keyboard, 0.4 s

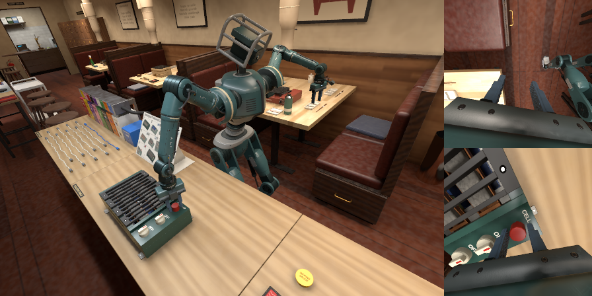R -269 703 663, 0 100 -1, 86 0 51, 39. L 590 592 1435, 0 100 1, -85 0 -52, 52. Base. Camera 814, -5 54 84, 100 9 0

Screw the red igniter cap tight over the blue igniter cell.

R> a3 w2 q32
